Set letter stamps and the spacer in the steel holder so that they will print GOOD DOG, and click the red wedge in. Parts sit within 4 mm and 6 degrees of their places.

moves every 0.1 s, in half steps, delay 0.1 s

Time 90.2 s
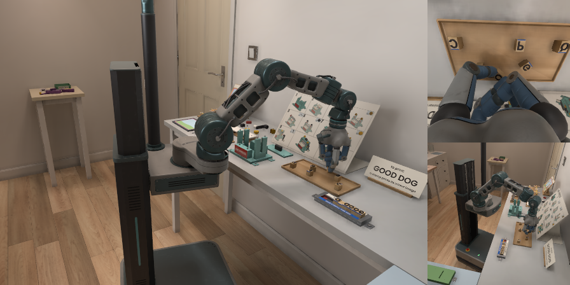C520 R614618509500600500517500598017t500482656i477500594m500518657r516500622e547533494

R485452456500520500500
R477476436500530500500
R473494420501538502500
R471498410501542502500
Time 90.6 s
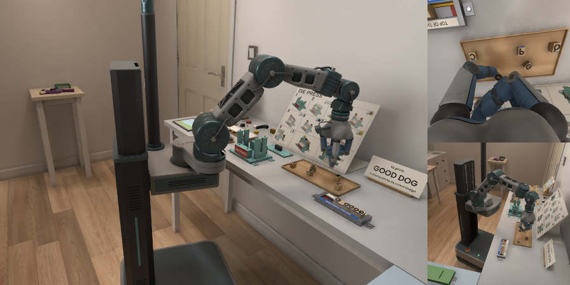C520 R611610499500600500534500594017t500482656i477500594m500518657r516500622e542529489

R470500407500544500500
R468500407500544500500
R468500407498544501500
R469500409498544501500
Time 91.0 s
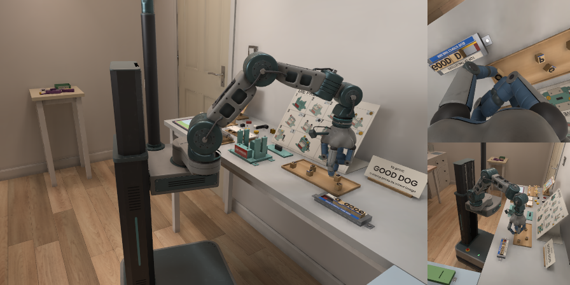C520 R603610477500600500566500575017t500482656i477500594m500518657r516500622e533526478

R472502417500540500500
R475506426500536500500e481504469
R483520446500526500500e491510476
R490532469500514500500e500512485
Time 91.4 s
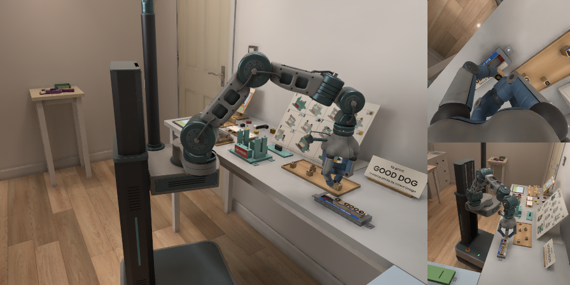C520 R598611462500600500582500557017t500482656i477500594m500518657r516500622e530526473

R496530489
R499516498498502501500
R500506500
R501502502500500500500
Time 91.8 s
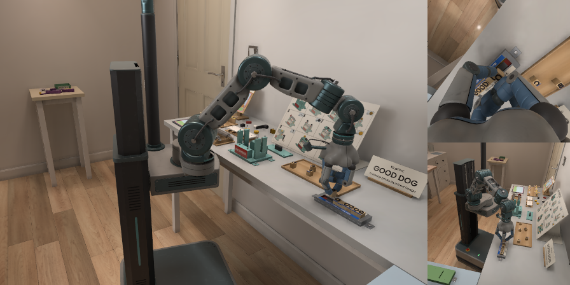C520 R598616459500600500585500553017t500482656i477500594m500518657r516500622e530528471

hold
hold
hold
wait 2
R502504499
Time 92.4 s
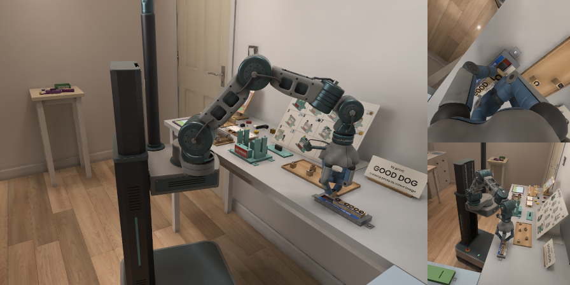C520 R598616460500600500584500554017t500482656i477500594m500518657r516500622e530528471

R502508499
R503512501
R501514502
R500514500
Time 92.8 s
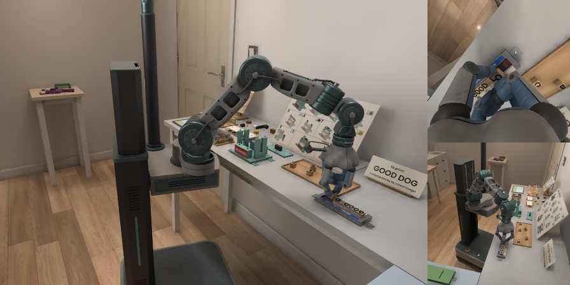C520 R598618460500600500584500554017t500482656i477500594m500518657r516500622e531528471

R500512500
R500508500
hold
R503502501
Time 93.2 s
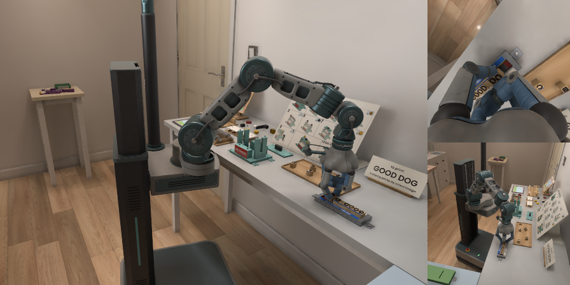C520 R598620460500600500584500554017t500482656i477500594m500518657r516500622e532529471

R505502502
R503504501
R500504500
R502504499
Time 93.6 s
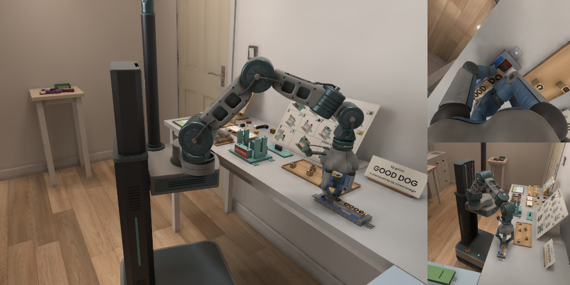C520 R598621460500600500584500554017t500482656i477500594m500518657r516500622e532529471

R502504499
R501504497
R500502496
hold
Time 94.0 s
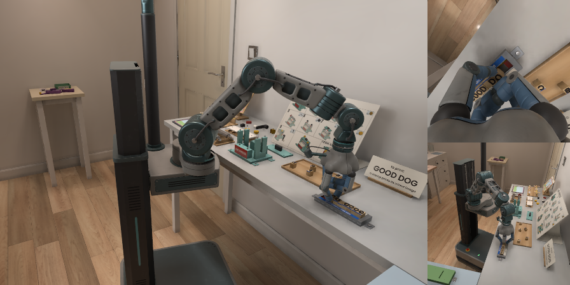C520 R599622459500600500584500554017t500482656i477500594m500518657r516500622e533530471

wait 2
Rt500496500m500504500
Rt500494500m500506500
Rt500493500m500507500
Rt500497500m500503500
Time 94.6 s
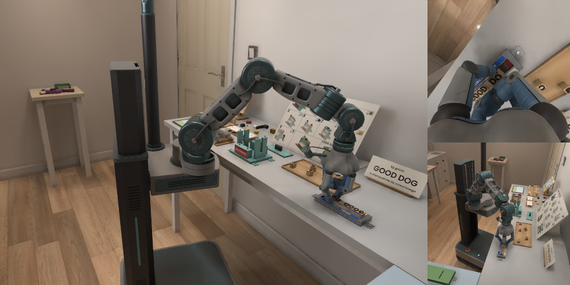C520 R599622459500600500584500554025t500478656i477500594m500522657r516500622e533530471

Rt500501501m500499500
Rt500503501
hold
hold
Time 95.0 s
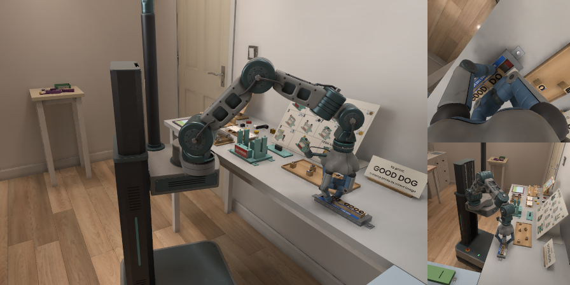C520 R599622459500600500584500554027t500477657i477500594m500523657r516500622e533530471

hold
R500484500
R501466502
R500448511500504500500
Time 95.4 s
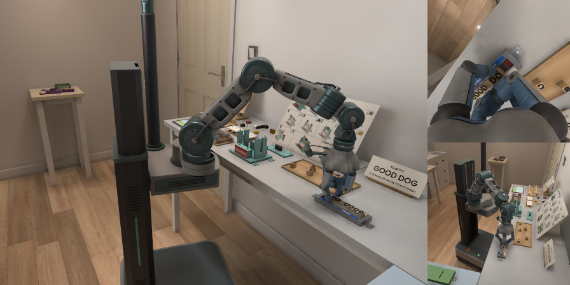C520 R599619459500600500584500554025t500478657i477500594m500522657r516500622e532529471

R501442525500510500500
R503458551500520500500
R504482576500530500500
R504496593500536500500
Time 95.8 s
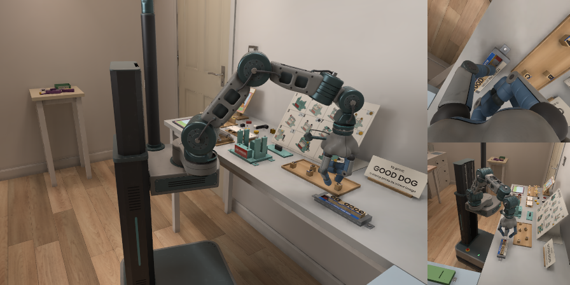C520 R599610469500600500591500541025t500478657i477500594m500522657r516500622e530525476

R505500601501538502500e503498535
R505500606501540502500
R504500604500542500500
R505500606502542499500
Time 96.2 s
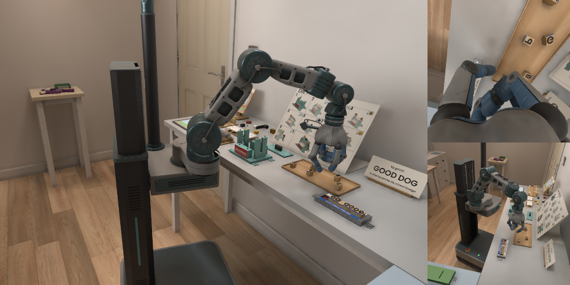C520 R600610488500600499599500516025t500478657i477500594m500522657r516500622e531524482

R504500604502540499500
R504500597500538500500
R505502590500536500500
R503512568502528499500
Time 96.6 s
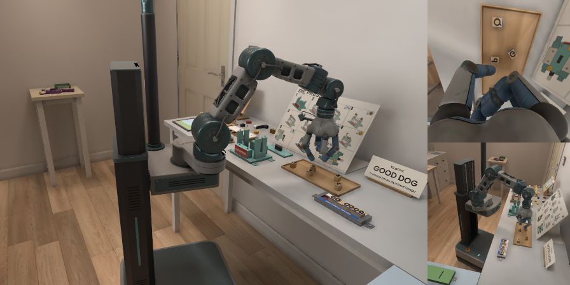C520 R601610510500600499599500487025t500478657i477500594m500522657r516500622e534524491

R502522544502518499500
R502520521
R501514508501502502500
hold
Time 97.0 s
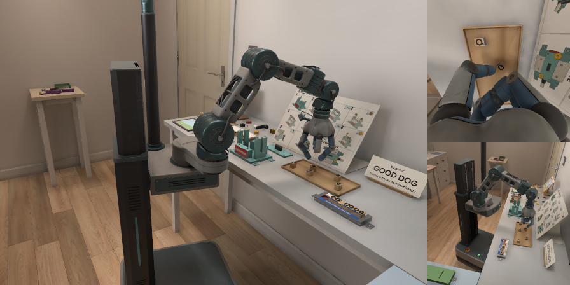C520 R601614518500600500597500476025t500478657i477500594m500522657r516500622e537525496

hold
hold
hold
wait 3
R502516506499500498500
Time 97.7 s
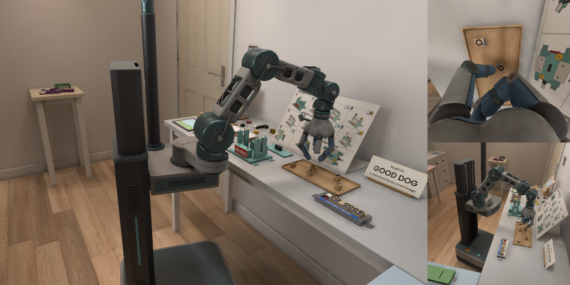C520 R601614518500600500597500476025t500478657i477500594m500522657r516500622e537525496

R504530509
R504536509e511516506
R502534506e505514502
R500526500e504512500
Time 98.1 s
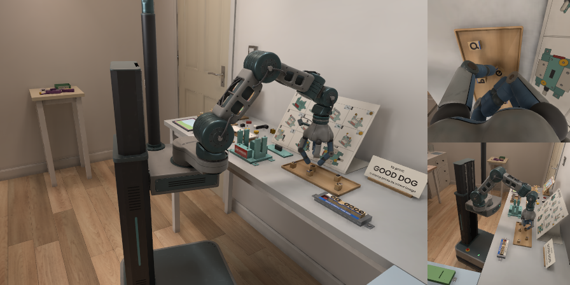C520 R602621520500600500597500476025t500478657i477500594m500522657r516500622e539528497

R500516500
R500506500
R500502500
hold
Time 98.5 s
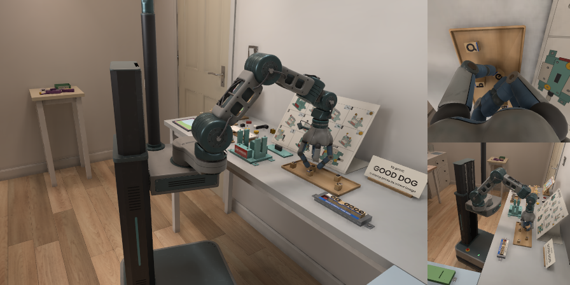C520 R602623520500600500597500476025t500478657i477500594m500522657r516500622e540528497

hold
Rt500504500m500496500
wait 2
Rm500497500
Rt500503501m500496500
Rm500494499
Rt500505500m500493498
